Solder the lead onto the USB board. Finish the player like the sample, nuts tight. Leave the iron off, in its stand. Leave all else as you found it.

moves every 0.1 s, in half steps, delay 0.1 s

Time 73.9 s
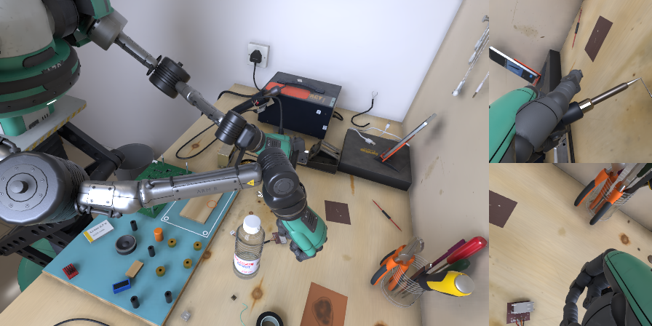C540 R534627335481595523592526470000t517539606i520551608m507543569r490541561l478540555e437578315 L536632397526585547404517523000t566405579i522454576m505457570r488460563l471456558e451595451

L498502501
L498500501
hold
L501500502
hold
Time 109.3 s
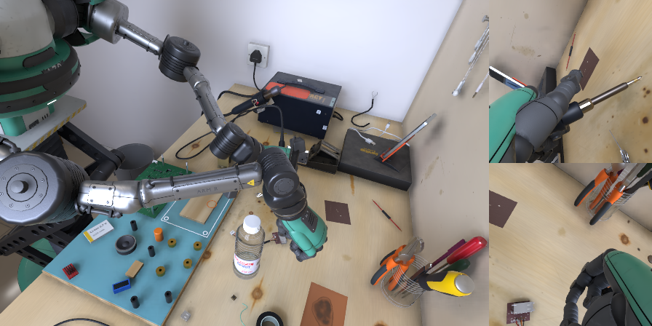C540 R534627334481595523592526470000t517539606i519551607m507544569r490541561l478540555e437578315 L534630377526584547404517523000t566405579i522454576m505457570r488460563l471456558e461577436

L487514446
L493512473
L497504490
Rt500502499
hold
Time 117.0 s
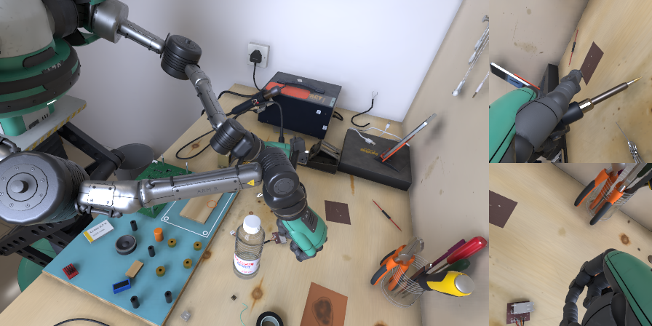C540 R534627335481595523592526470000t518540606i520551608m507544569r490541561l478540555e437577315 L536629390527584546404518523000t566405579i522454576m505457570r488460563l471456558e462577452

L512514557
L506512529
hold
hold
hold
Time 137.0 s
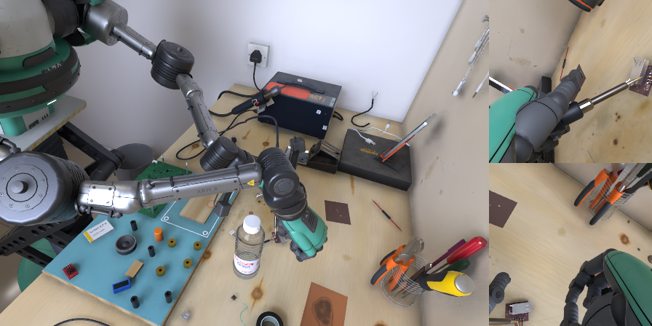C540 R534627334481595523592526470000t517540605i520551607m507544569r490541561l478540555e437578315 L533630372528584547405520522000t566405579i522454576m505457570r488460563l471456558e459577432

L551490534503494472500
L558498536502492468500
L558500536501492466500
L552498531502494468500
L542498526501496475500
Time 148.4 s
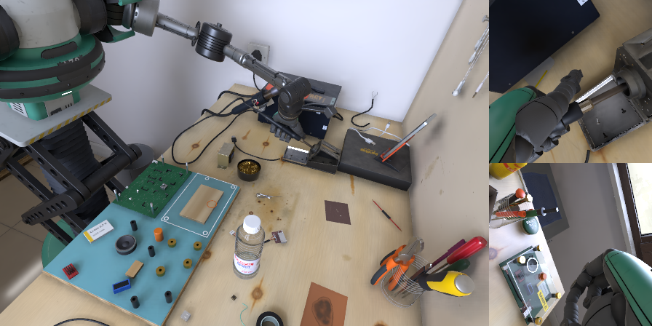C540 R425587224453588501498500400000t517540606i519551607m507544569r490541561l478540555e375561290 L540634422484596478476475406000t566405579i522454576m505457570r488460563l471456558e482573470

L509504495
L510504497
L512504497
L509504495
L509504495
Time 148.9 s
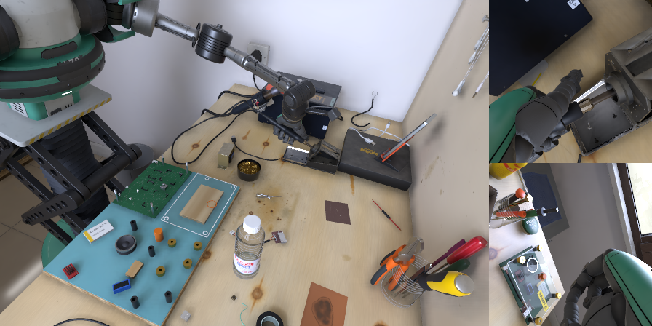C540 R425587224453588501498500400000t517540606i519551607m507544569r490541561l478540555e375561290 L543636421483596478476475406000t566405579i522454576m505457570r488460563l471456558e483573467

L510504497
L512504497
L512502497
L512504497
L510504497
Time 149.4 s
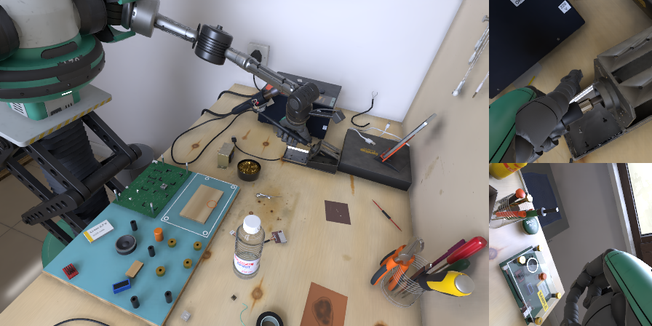C540 R425587224453588501498500400000t517540606i519551607m507544569r490541561l478540555e375561290 L545637421483596478476475406000t566405579i522454576m505457570r488460563l471456558e483572463

L509504495
L508502498
L504502499
L502500499
hold
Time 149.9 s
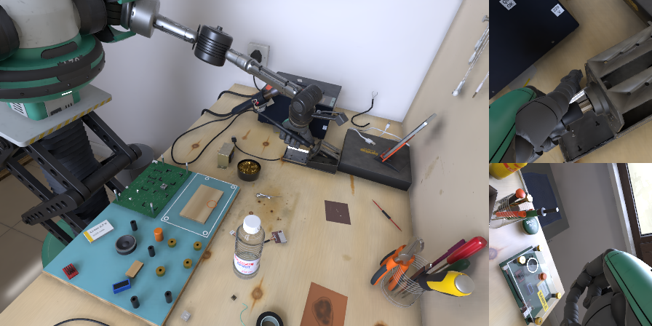C540 R425587224453588501498500400000t517540606i519551607m507544569r490541561l478540555e375561290 L547638420484596478476475406000t566405579i522454576m505457570r488460563l471456558e483572460

hold
Li500500497m500499497r500499498l500501500
Li500494510m500495514r500496515l500498512
Ri501499499 Li500478524m500477533r500479534l499489526
Li501472525m500461537r499464539l498478529
hold
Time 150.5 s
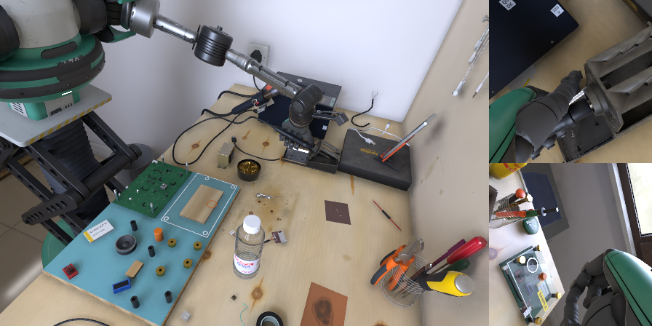C540 R425587224453588501498500400000t517540606i520551607m507544569r490541561l478540555e375561290 L547638420484596478476475406000t565405580i522441594m505445595r488450589l471451578e483572460

Li501486506r499481509l498487507
Li501492502m500491502r499492502l499493502
Li500495501m500494502
Lm500495502
Lm500496501
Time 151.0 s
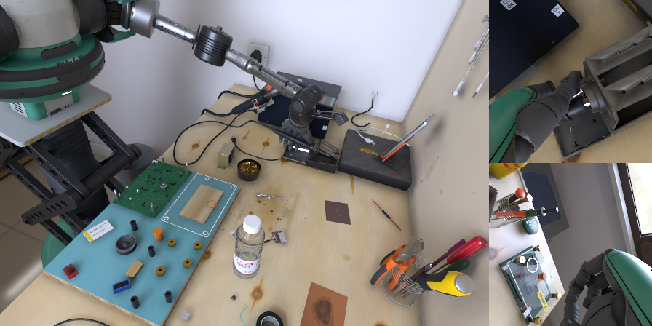C540 R425587224453588501498500400000t517540605i520551607m507544569r490541561l478540555e375561290 L547638420484596479476475406000t565405580i523420604m505416611r487422606l469431591e483572460

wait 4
Ri500498500
Lm499499500
Ri500498499
hold
hold
L504490513
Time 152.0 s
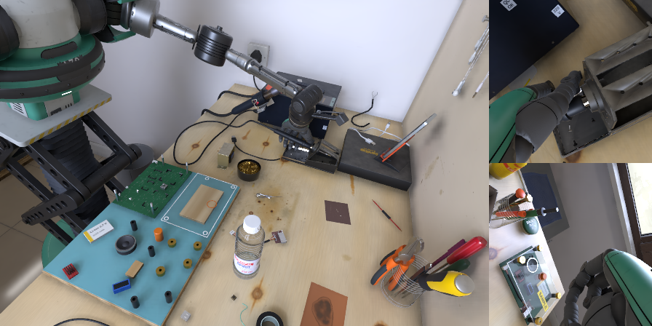C540 R425587224453588501498500400000t517540605i520551607m507544569r490541561l478540555e375561290 L547638420484596479476475406000t565405580i523420604m504415611r487421606l469431591e483572460

L510478528
L515466537498500501500m501500500
L515458537m501501500
L513448532
L511434526m500501500e507468525
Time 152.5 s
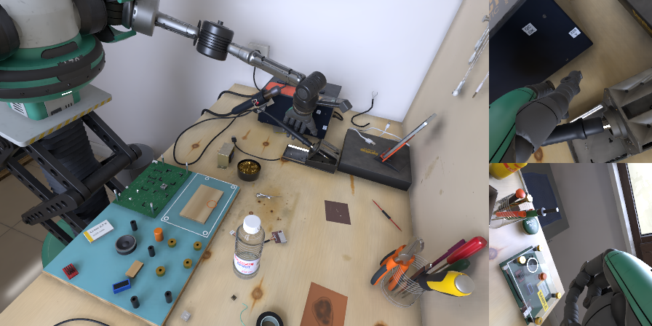C540 R425587224453588501498500400000t517540605i520551607m507544569r490541561l478540555e375561290 L550629428483596478476474406000t565405580i523420604m505415611r487421606l469431591e484569466

L506414515
L502398506
L498404501
L498422501
L500456500
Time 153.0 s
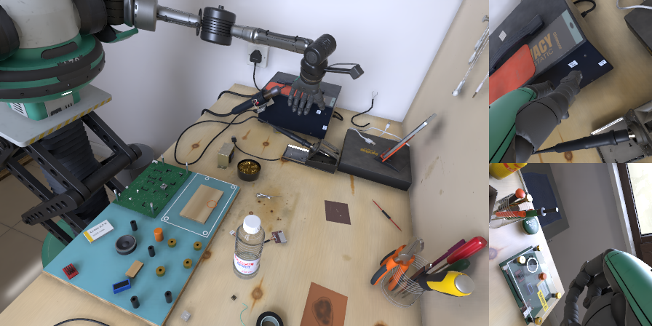C540 R425587224453588501498500400000t517540605i520551607m507544569r490541561l478540555e375561290 L551607430484596478476475406000t565405580i523420604m505415611r487421606l469431591e486560470

hold
L500500500
L500500500500502500500
Ri500499499
hold
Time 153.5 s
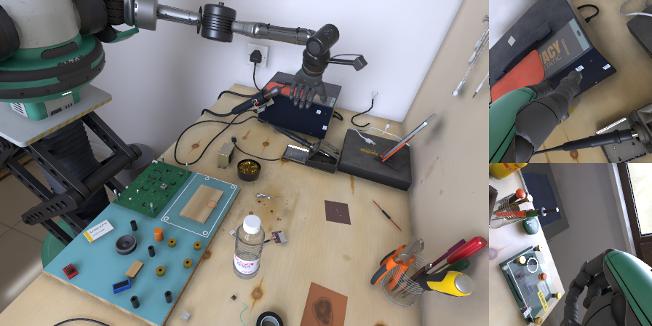C540 R425587224453588501498500400000t517540605i520551607m507544569r490541561l478540555e375561290 L551605430483596478475475406000t565405580i523420604m505415611r487421606l469431591e486559469

R503498503500498500500
R519498524496492495500
R537496550495482489500
R554494574493474483500e462498498 L499500502
R564492588491468482500
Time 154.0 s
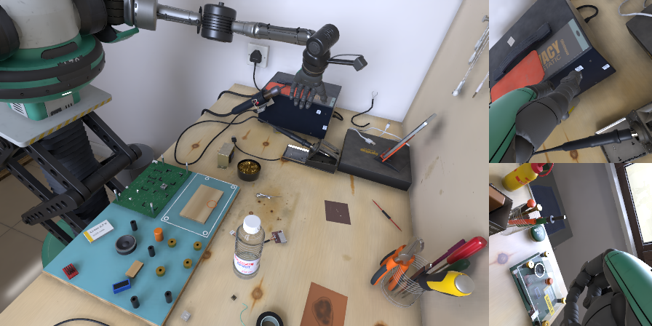C540 R430587230458591495507497400000t517540605i520551607m507544569r490541561l478540555e372561290 L551605430483596478475475406000t565405580i523420604m505415611r487421606l469431591e486559469

R570492595490466480500
R570492595492466479500 L500500500
R570494595492466479500
R568496595492466479500
R563496593497466480500
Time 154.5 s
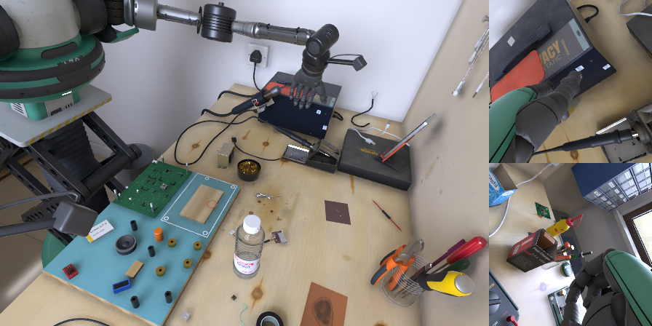C540 R448585253479595477534486407000t517540605i520551607m507544569r490541561l478540555e366562290 L551605430483596478475475406000t565405580i523420604m505415611r487421606l469431591e486559470

R555496586500464484500
R549496580505464488500
R546498576510462493500
R546498575513460496500e508500500
R544500575515460496500
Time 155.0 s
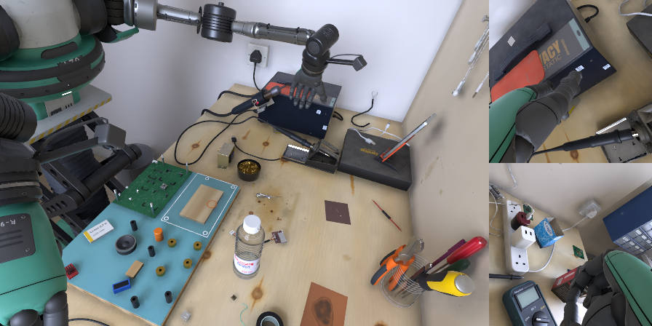C540 R462584277498597478562484424000t517540605i520551607m507544569r490541561l478540555e367564290 L551605430483596478475475406000t565405580i523420604m505415611r487421606l469431591e486559470

R542498576513462496500
R540500576513462496500
R541498574513460496500
R541500574513460496500
R542500576513460494500
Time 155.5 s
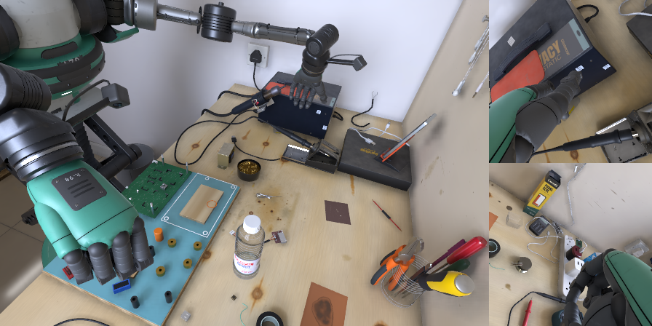C540 R473584296506599490585490448000t517540605i520551607m507544569r490541561l478540555e371567291 L551605430483596478475475406000t565405580i523420604m505415611r487421606l469431591e486559470

R542500576513462494500
R541500574515462496500
R541498574513460496500
R541498574513460496500e536512509
R542500576513462494500
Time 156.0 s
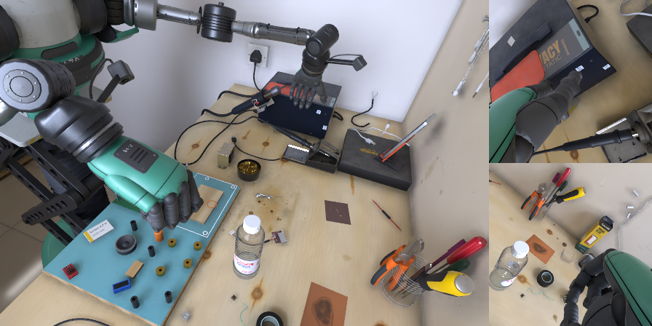C540 R484584316510599504597491478000t517540605i520551607m507544569r490541561l478540555e380571293 L551605430483596478475475406000t565405580i523420604m505415611r487421606l469431591e486559470

R544500575513462494500
R544502575513460496500
R543500573513460496500
R544500575513462496500
R542500576513462494500i500498499
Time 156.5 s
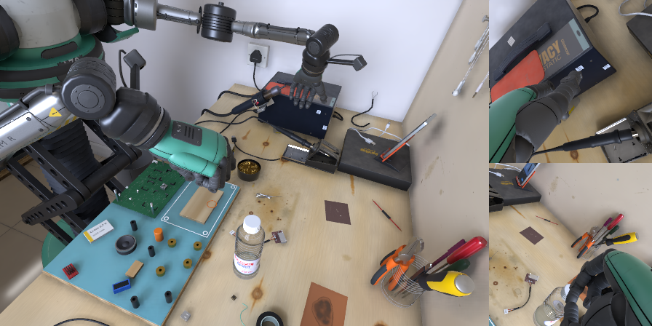C540 R494584336509598519599489511000t517540605i520551607m507544569r490541561l478540555e393575298 L551605430483596478475475406000t565405580i523420604m505415611r487421606l469431591e486559470

R541500574513462494500
R537500566511466495500
R533498557510470497500
R520498536508482498500
hold
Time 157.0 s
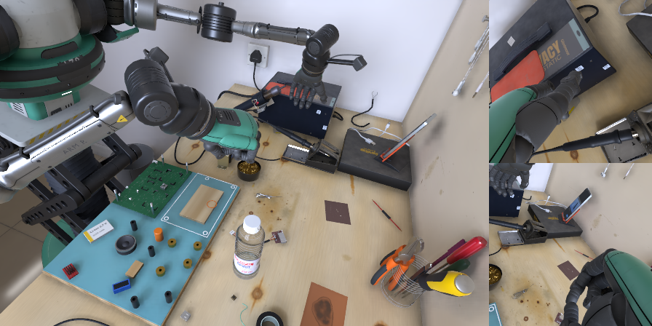C540 R503584352505595530592484536000t517540605i519551607m507544569r490541561l478540555e405577305 L551605430483596478475475406000t565405580i523420604m505415611r487421606l469431591e486559470

hold
hold
hold
Li500500501
R500500500 Lt507509506i500497507m500499501r500501500
Lt511536524i500489516m500495506r500511496l500504499
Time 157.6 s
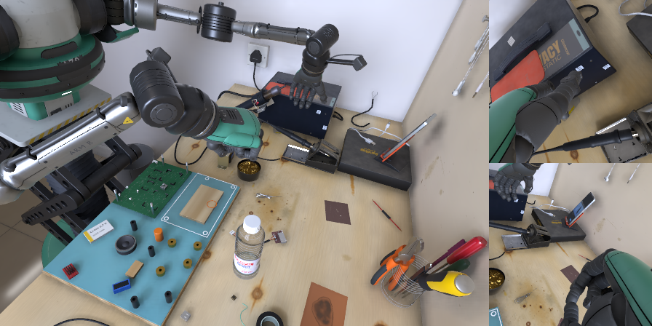C540 R503584352505595531592483536000t517540605i519551607m507544569r490541561l478540555e405578305 L551605430483596478475475406000t565405580i523420605m505415611r487421606l469431591e486559470

Lt495567539i501481518m501487511r501527484l503513495
Lt458586538i501480511m501485511r503534473l507525484
Lt444572520m501486507r504524469l509525474
Lt460543504i500496500m501491503
Lt483520497r500503491l505504486
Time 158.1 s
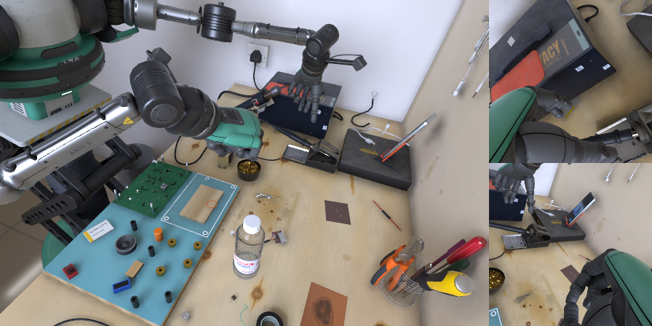C540 R503584352505595531592483536000t517540605i519551607m507544569r490541561l478540555e405578305 L551605430483596478475475406090t529500626i524395624m506396625r490458574l476459570e486559470

Lt491507498r500501495
L498500501t493496500i500503501m500503500r500501496l501500496
L494510502504508491500t495489501i500508501m500509500
L489522505508516483500t498488501i500511501m500512500
L484530509511522478500t500488500i500511500m500512500
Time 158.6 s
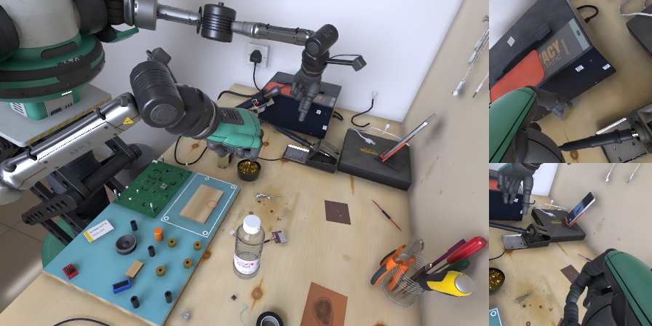C540 R503584352505595531592483536000t517540605i519551607m507544569r490541561l478540555e405578305 L550607430486597480471477407088t515503624i524401626m507400625r490460566l479461559e485561473

L482532509510524476500t500489500i500510500m500512500
L481532507510526476500t500489500i500510500m500512500
L481532505508526477500t500487500i500511500m500512500
L483532505509524479500t500495500i500510500m500511500e485506544
L485528506507520481500t500497500i500504500m500505500
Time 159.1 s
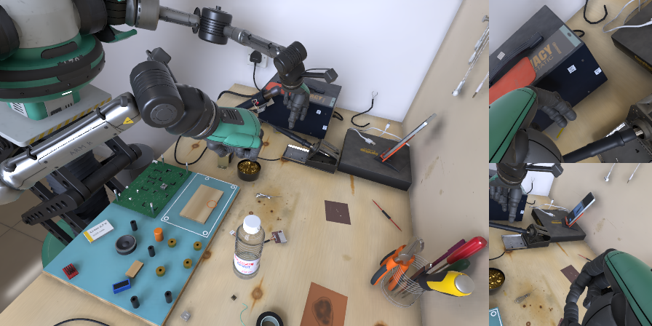C540 R503584352505595531592483536000t517540605i519551607m507544569r490541561l478540555e405578305 L547615432503599490448493415051t515485625i524418626m506419625r490460566l479461559e481565486

L491516505505512488500t500498500i500505500m500504500
Lt500497500
L500500500
L500500500500500500500t501487498i499507499m500507499r500499498l500499498
L498502501t500498500i500504500m500503500r500499500l500500501
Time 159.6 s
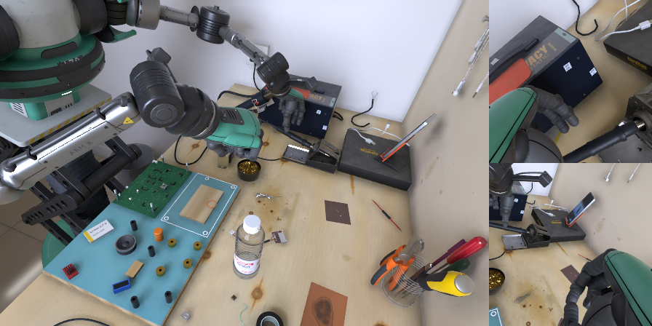C540 R503584352505595531592483536000t517540605i519551607m507544569r490541561l478540555e405578305 L545618433509599493442500419042t515482625i524425626m506425625r490460566l479461559e480565488

L496514501i500501500m500501500l500500501
L494530502503500503500t500494499i500504499m500503499r500501500l501500500
L494538502t500499500i500501500m500501500r500501500l501500500
L494536502503500503500t500494499i500504500m500503500
Rt500501500 L496522501t500502501i501499501m500499501
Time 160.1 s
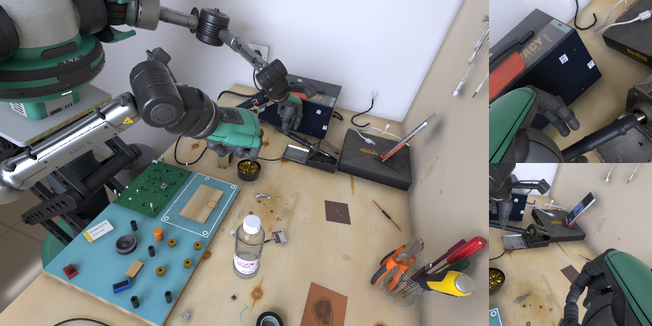C540 R503584352505595531592483536000t517540605i519551607m507544569r490541561l478540555e405578305 L544624433508600494442500419030t515475624i523430625m506430625r490460566l479461559e480568488

hold
Lm500499500
Lt500501500
Lt500496500i500505500m500503500
Lt500494500i500507500m500505500
Li500507499
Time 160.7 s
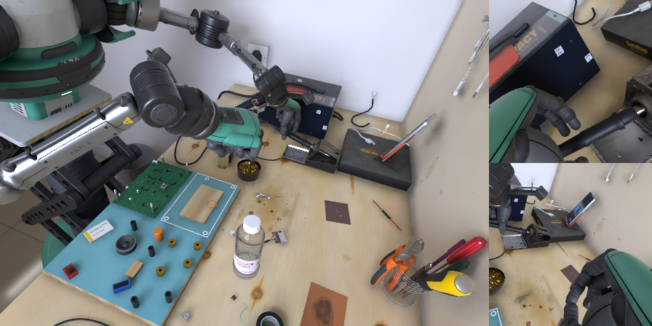C540 R503584352505595531592483536000t517539606i519551607m507544569r490541561l478540555e405578305 L544626433507600495442500419028t515475625i524432626m506431625r490460566l479461559e480568487

Lt500495500i500507500m500505500
Lt500495500i500506500m500505500
Lt500495500i499506500m500505500
Lt500500499i499502499m500505500
Lt500500499m500505500
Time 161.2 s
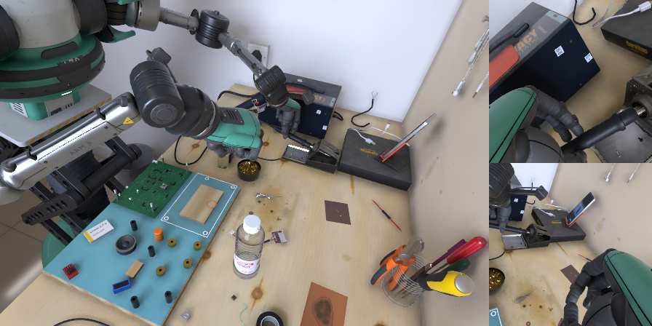C540 R503584352505595531592483536000t517539606i519551607m507544569r490541561l478540555e405578305 L544626433507600495442500419014t515469625i524440626m506439625r490460566l479461559e480568487

Lm500505500
Lm500505500
Lt500493499i500503499m500502499
Lt501483495i499507497m499505496r500499498l500499498
Rt501502499 Lt502474491i498511496m499509494r500500497l500500497
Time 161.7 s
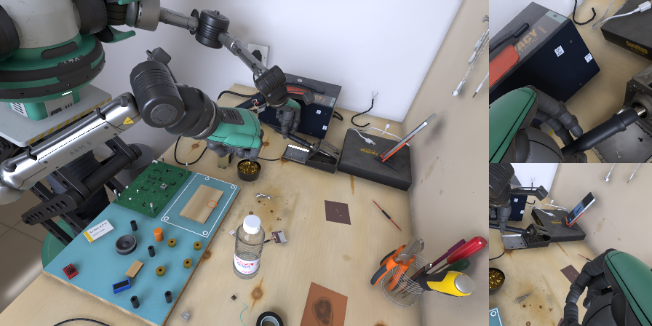C540 R503584352505595531592483536000t517539606i519551607m507544569r490541561l478540555e405578305 L544626433507600495442500419013t515470624i524441625m507443626r490460566l479461559e480568487

Lt502475490i498512496m499511494r500500497
Lr500500497l501500498
Lm499512494r500500497l501499498
Lt502477491i498513495r500500497l501499498
Lr500500497l500500498
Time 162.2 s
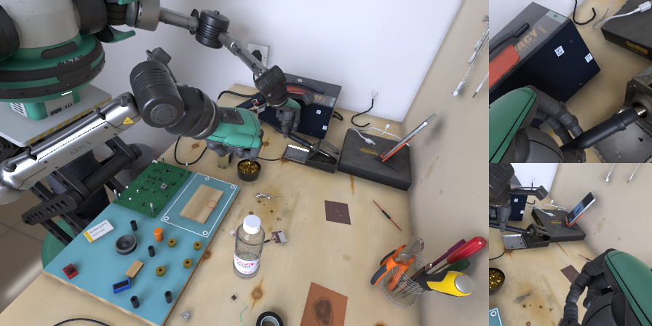C540 R503584352505595531592483536000t517540606i519551607m507544569r490541561l478540555e405578305 L544626433507600495442500419010t515467624i524442625m506443625r490460561l479460555e480568487

hold
L499498498501500502500t502473489i497514495m499514493r500499497l500500498
L500492494505494509500t503470487i497516494m499515492l500499498
L501486489509488516500t503469486
L501482487510484520500i498516493r500499499l500499499
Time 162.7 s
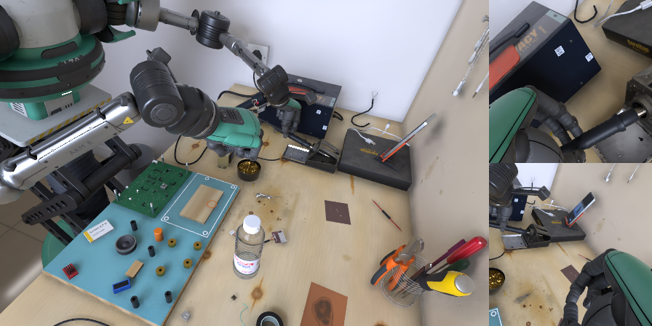C540 R503584352505595531592483536000t517540606i519551607m507544569r490541561l478540555e405578305 L544625433502600498445499416010t515467624i523442625m504443625r490459557l478459552e481568483

L500480485512484522500m501515492l500499499
L500480485512484522500
L502480485512486522500r499499499
L502482485510486522500
L501482487510486520500
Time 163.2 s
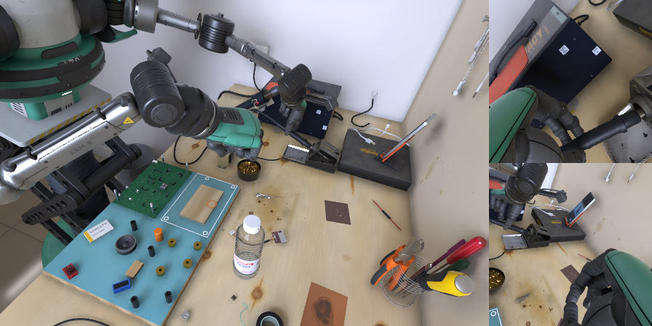C540 R503584352505595531592483536000t517540606i519551607m507544569r490541561l478540555e405578305 L544620429483598507458499409009t515467624i525443625m505443625r490458556l478458551e485566467

L500488492
Rt500501499 L499494496503498503500
hold
hold
L500500500500500500500
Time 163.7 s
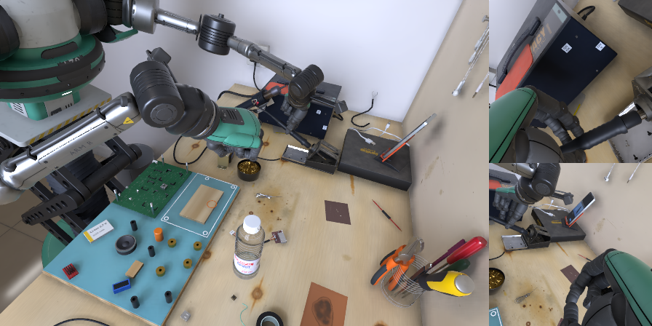C540 R503584352505595531592483536000t517539605i519551607m507544569r490541561l478540555e405578305 L543618428477597509461499408009t515467624i525443625m505443625r490458556l478458551e485565462

L502500499500496500500
L506500498500494500500
L508500498
L510502497500498500500
L510504497
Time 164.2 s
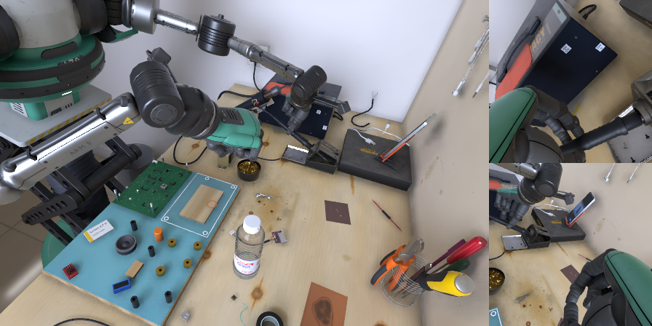C540 R503584352505595531592483536000t517539605i519551607m507544569r490541561l478540555e405578305 L545619428477597508464499407009t515468624i525443625m505443625r490458556l478458551e485565459

L510504497
L510504497
L511504495
L511506495
L498500501
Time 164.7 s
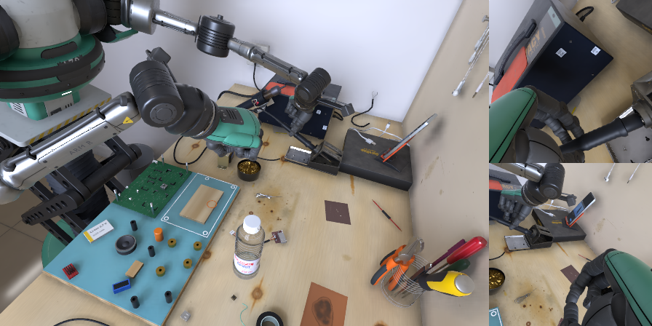C540 R503584352506595531592483536000t517539605i519551607m507544569r490541561l478540555e405578305 L547620427477597508464499407009t514467624i525444625m505442625r490458556l478458551e485564455

hold
Lm500517491r500499500
Rt500502500
hold
hold
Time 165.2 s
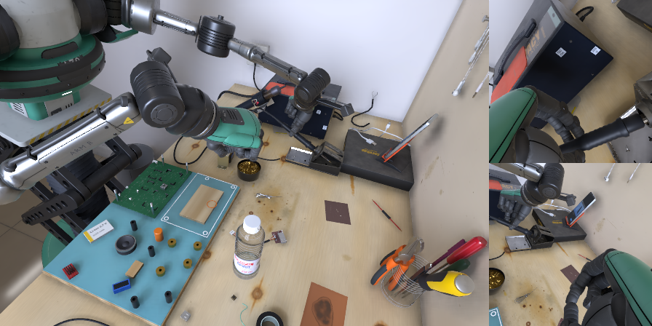C540 R503584352505595531592483536000t517540606i519551607m507544569r490541561l478540555e405578305 L547620427477597508464499407009t515468624i525444625m508442625r490457556l478458551e485565457

Rt501502499 L497504503496502493500t505468486m497516492
L493512506493504483500
L492516508492506477500
L492514508492506477500
L492514508490506480500
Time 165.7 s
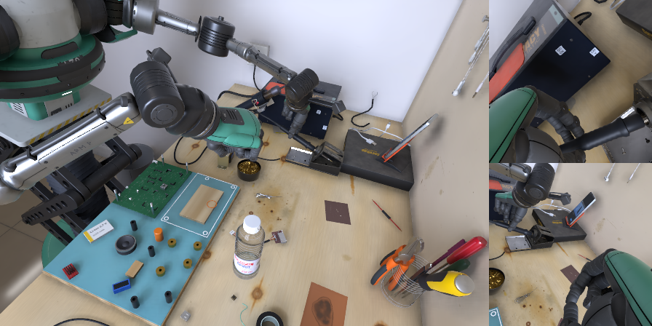C540 R503584352505595531592483536000t517540606i519551607m507544569r490541561l478540555e405578305 L546623428491599504461500408009t515467624i525444625m508442625r490457556l478458551e484568468

L491514507491506482500t504475491i496511496m497512494
L495510505494504487500t501491498i499504499m499504498
Lt500501500i501500500m501500500
Rt500501499 Lt500501500i501499500m502499500
Lt500501500i500498500m501498500
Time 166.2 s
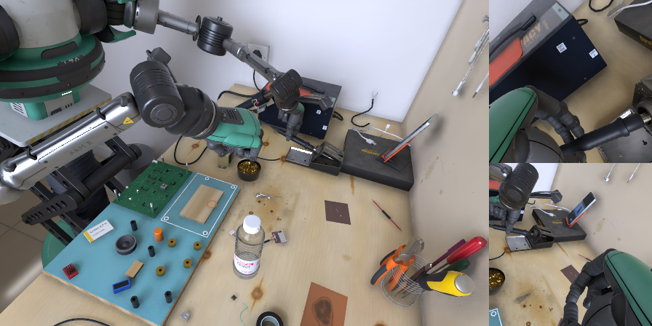C540 R503584352505595531592483536000t517540606i519551607m507544569r490541561l478540555e405578305 L545625429500600499458499409013t515470625i525442625m509441626r490457556l478458551e483570475

Lt500501499i500498499m500498499
Lt500505499i500494499m500493499r500501501l500501501
Lt500509500i500489500m499489500r500500503
Lt500512500i499485501m498486500r500501504l501502505
Lr500502507l501501504
